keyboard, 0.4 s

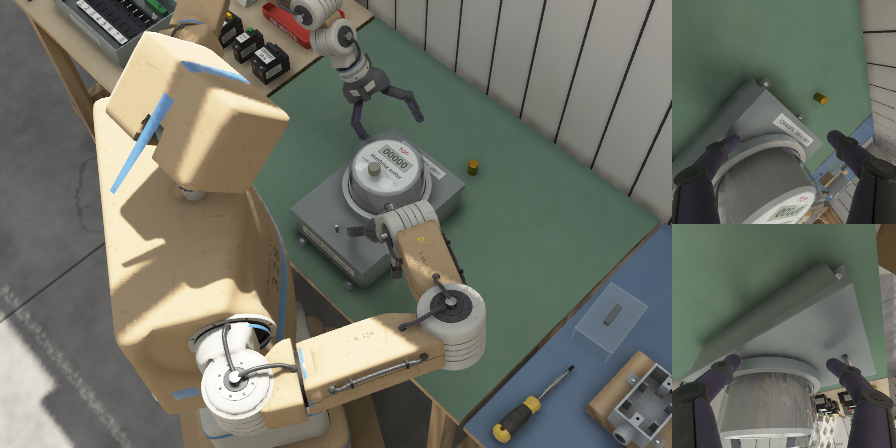R 8 1329 777, -10 85 51, -99 -6 -10, 96, tips 0 -56 146, 0 56 147. L 34 1307 1001, 46 85 -26, 89 -45 10, 97, tips 0 57 146, 0 -57 146. Base. Camera 1439, -5 86 51, 100 6 0

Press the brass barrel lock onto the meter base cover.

R> d10 r16 s39 L> d30 r11 s5 i7 e6 j2 x26 thumb 0 -13 0 index 0 13 0
